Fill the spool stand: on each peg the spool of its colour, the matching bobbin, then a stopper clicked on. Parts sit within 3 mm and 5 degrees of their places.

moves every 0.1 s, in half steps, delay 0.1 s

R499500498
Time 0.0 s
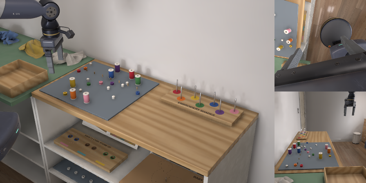C530 R414667595499600500488500401110e343585557

B501499503
B504497509
B509494518
B514491528
B518488537
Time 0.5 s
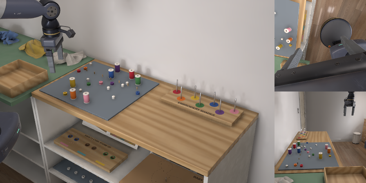C530 R415667597499600500492500400110e345585556

B522486546
B527484554
B530482561
B533480566
B535479571
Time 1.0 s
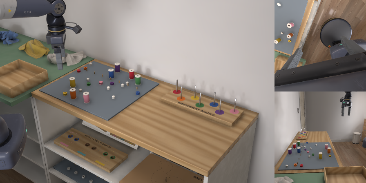C530 R418667604499600500512500401110e357585551

B537478575
B539477580
B540476581
B541475583
B541476582
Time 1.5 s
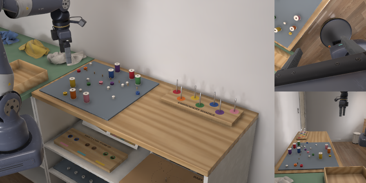C530 R420667617500600499543500410110e381585547

B540477580
B539477579
B536478573
B534480570
B531481564
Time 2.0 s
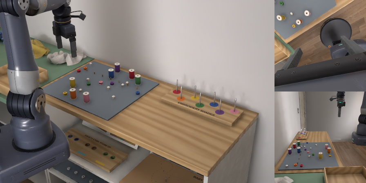C530 R419667629500600499566500425110e401585551

B529482559
R502498499 B525484550
B521487542
B516490534
B512493525
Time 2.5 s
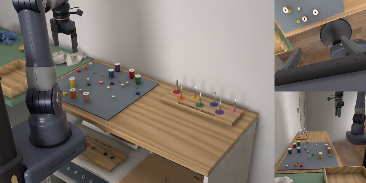C530 R416667637500600499579500438110e412585556

B507495516
hold
hold
hold
hold
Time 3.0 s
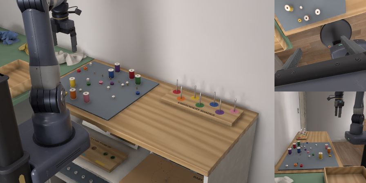C530 R415667638500600499580500441110e414585557

hold
R503504500502500499460
R504510502503502497460
R509526508508506493460
R514546517513510491460
R521566524520512486460
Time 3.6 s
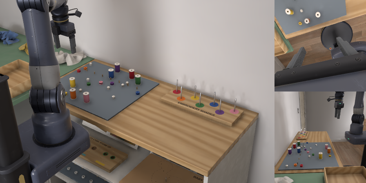C530 R417673640504600505578500437080e414585558

R525580529523516480461
R525586529523518478500
R528592529523518478500
R529596531523518478500
R528598529522518476500
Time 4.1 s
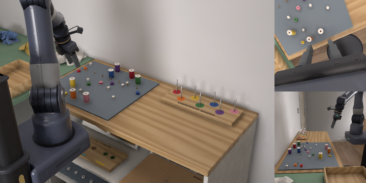C530 R424697648526594522566499425041e413587571

R526598528520516477500
R524600525519514479500
R520596520516512481500
R516584515513510484500
R511564509509508489500
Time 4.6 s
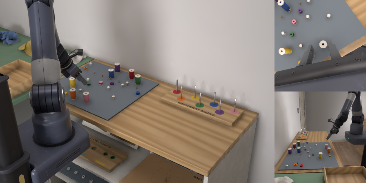C530 R430722655546583531556500417041e408598598

R507544505505504493500
R504524502503502497500
R503510500
hold
R500500497
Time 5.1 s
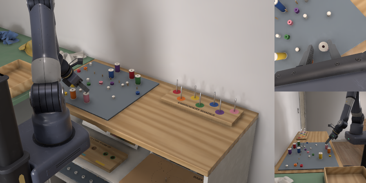C530 R431729656549581532555500416041e407603605

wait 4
R503498497
hold
hold
hold
R505500496
R509502495
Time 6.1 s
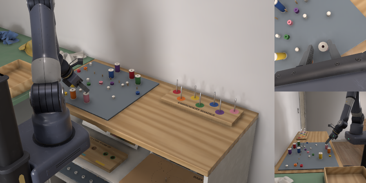C530 R431729655549581532555500416041e407603605

R509506495
R506514495
R505524496
R503532497
R500532500
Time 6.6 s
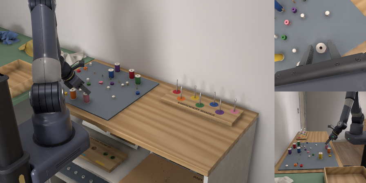C530 R433733655549581532555500416041e407607610

R499528498
R500518497
R500510497500500500500
hold
R502500499
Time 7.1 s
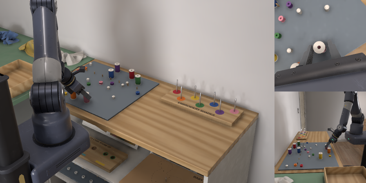C530 R432739655549581532555500416041e407610614

R502498499500500500484
hold
hold
hold
hold
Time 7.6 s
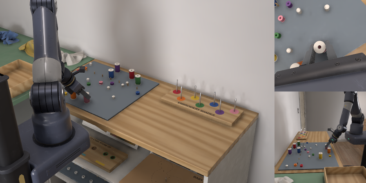C530 R432739655549581532555500416029e407610614

R502496499500500500495
R503490497
R515480495
R528472492
R555468487500502500500
R578472483500504500500
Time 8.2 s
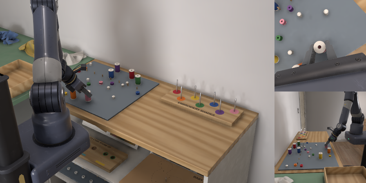C530 R435735654549581532555500416029e409607611

R595474482500504500500
R602474478500504500500
R607474477502504499500
R607476477502504499500
R605478478500504500500
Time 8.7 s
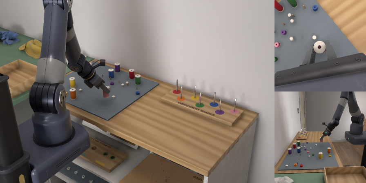C530 R463728649550581530552500414029e428601601

R608480479500504500500
R607482477502504499500
R605480478500504497500
R605480478499506498500
R605482478
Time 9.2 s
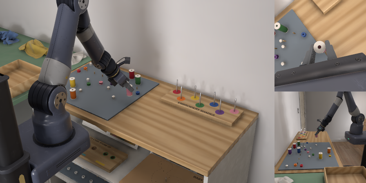C530 R491723644551581528549500413029e442601593

R608482479502504499500
R608482479502504499500
R607482477
R605482478499504498500
R608482479
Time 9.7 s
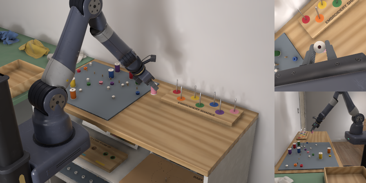C530 R517719639552581527546500411029e452603589

R608484479499504498500
R605484476502504499500
R605484476502504499500
R607486477499504498500
R605488478499504498500
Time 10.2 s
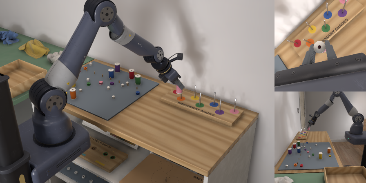C530 R549715633553581525542501409029e468611585

R605488478500504500500
R604488477500504500500
R604488477500504497500
R604490477500504497500
R604492477500504500500
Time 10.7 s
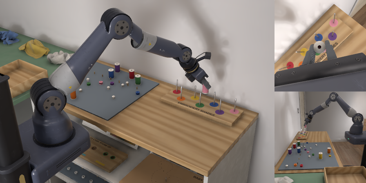C530 R578712628554581523539500408029e482624582

R602494478500504500500
R595496479500504497500
R584498484500504497500
R562500486
R542502490
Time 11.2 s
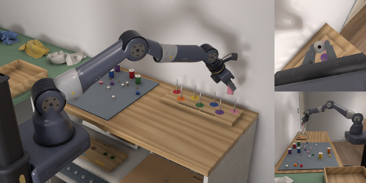C530 R603712623554581521535500406029e495648581

R523502493
R509502498
hold
hold
hold
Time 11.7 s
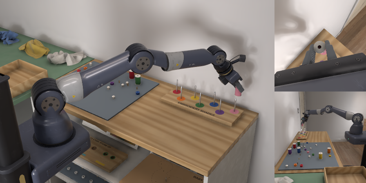C530 R608713622555581521535500406029e497654581

hold
R496498501
hold
R496496501
hold
hold
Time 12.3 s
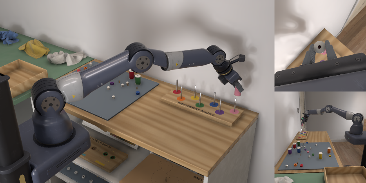C530 R607713623555581521535500406029e497653581

hold
R496506501
R493514504
R493516504
R496514501
R497514500
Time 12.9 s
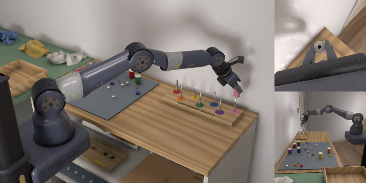C530 R607716624555581521535500406029e497653582

R497514500
R497514500
R499516498
R499524498
R499534498
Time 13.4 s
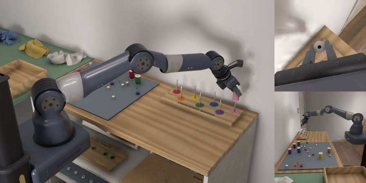C530 R607721624555581521535500406029e497656582

R497542500
R497546500
R499542498
R499538498
R499524498
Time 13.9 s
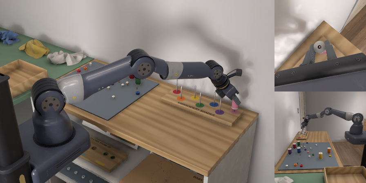C530 R607733624555581521535500406029e499662582

R497514500
R497504500
hold
hold
R499498498500500500512
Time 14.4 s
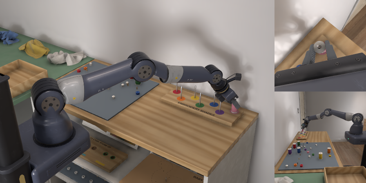C530 R606736624555581521535500406029e499664582

hold
hold
hold
R499494498
R497490500
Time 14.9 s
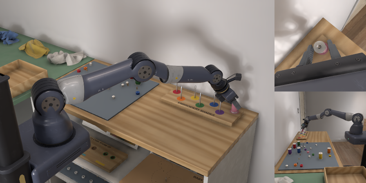C530 R607736624555581521535500406041e499664582

R497476500
R497454500
R487438509500498500500
R467434526500494503500
R444438545500490503500
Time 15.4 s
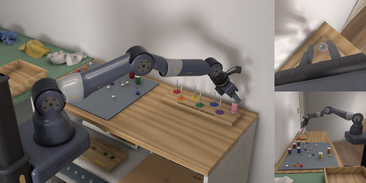C530 R603724626554581522537500407041e496653583

R426452558498486504500
R415466567498484504500
R411476571498484504500
R409484572498482504500
R411488568498482504500
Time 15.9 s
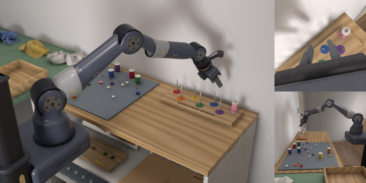C530 R581716644548583528550500413041e485634589

R410492570498482504500
R409494572498484504500
R411496571497484505500
R412498570495482504500
R411500568497482503500
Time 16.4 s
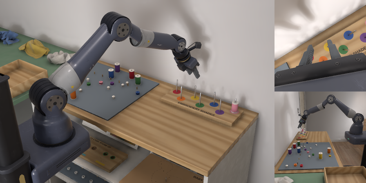C530 R560715661541586532562500421041e477627596

R410502570498482504500
R408502571498482504500
R411506571497484503500
R411506571497484503500
R413506567498482504500
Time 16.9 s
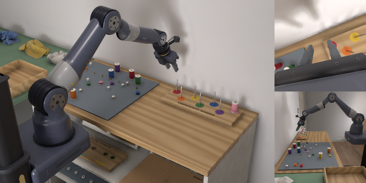C530 R533716682533588536575499433041e465624606

R411506568498482504500
R410508570495482504500
R411510568495482504500
R413512567497484503500
R413512567497484503500
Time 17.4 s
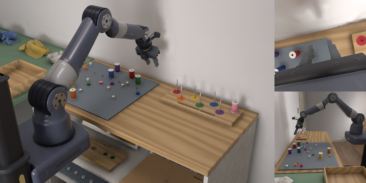C530 R509719700524590537584500446041e455626615

R411512568497482503500
R411514568497482503500
R413514567497482503500
R413516567497484503500
R413518567497484503500
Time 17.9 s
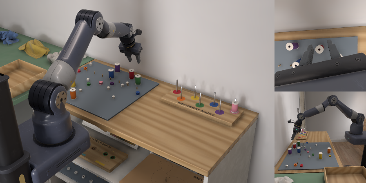C530 R487723717517591537591500459041e448633624

R417520563497484503500
R426522555498484501500
R438520545498488501500
R456518532498492501500
R476514518
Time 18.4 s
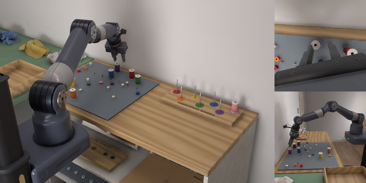C530 R467729733511593536596500472041e439648635

R490510506500498500500
R498502501
hold
R500498497
hold
hold
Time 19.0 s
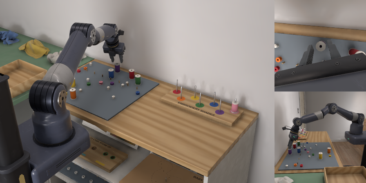C530 R465731734510593536596500473041e438650635

hold
hold
R503498495
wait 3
R499504498
R497512500
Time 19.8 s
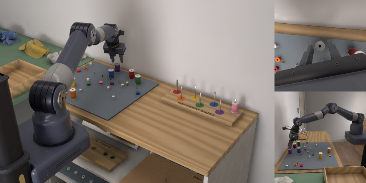C530 R465731734510593536596500473041e438650635

R496522498
R497528497
R500526497
R502520499
R500514497
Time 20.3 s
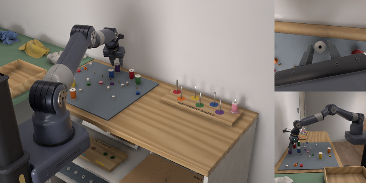C530 R465737734510593536596500473041e438653636

R500508497
hold
hold
R500496497500498500484
hold
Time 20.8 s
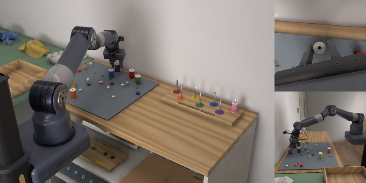C530 R465739734510593536596500473041e438655637

hold
hold
hold
R500492497501502502495
R500484497
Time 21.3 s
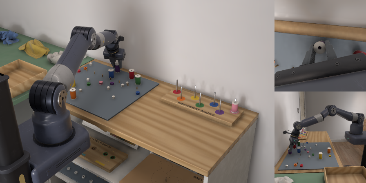C530 R465739734510593536596500473029e438655637

R506466492
R517450483500502500500
R538440465500508500500
R555440448500512500500
R569450436500514500500
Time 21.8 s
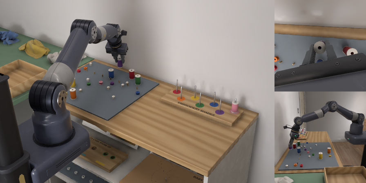C530 R472727728512593536595501468029e441642631

R574458429499516498500
R577466426499516498500
R579470427500516500500
R582474424500518500500
R581478423500518500500
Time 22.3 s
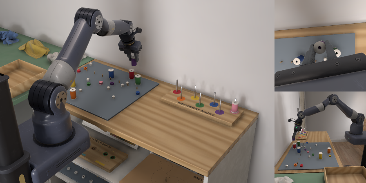C530 R493718709517593533589500454029e449628620

R580480424500518500500
R582482424500518500500
R582484424500518500500
R581486423499516498500
R581486423499516498500
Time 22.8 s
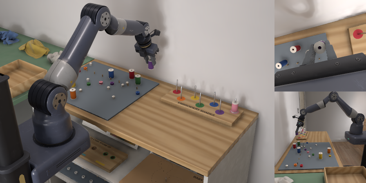C530 R513714691522593531581501441029e456623612

R581488423500518500500
R581490423500518500500
R580492424500518500500
R581492423500518500500
R581494423500518500500
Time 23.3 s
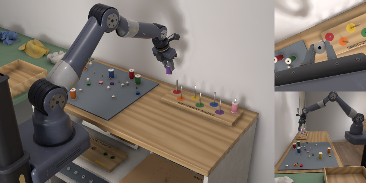C530 R538712669527593526569501428029e467621601

R580496424499518498500
R581496423499518498500
R581496423500518500500
R581498423500518500500
R580500424500516500500
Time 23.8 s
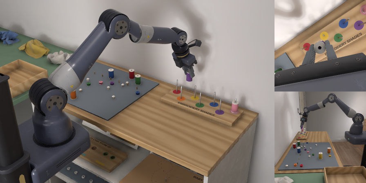C530 R560711649530593521556500417029e477625592

R580502424499516498500
R578502425499518498500
R577504426502518499500
R571508432502516499500
R562510437500514500500
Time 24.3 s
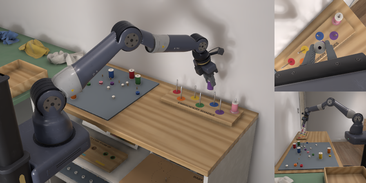C530 R580712631533593517544500410029e486633586

R543512455499510498500
R529512470499506498500
R514508485500504500500
R505504493
hold
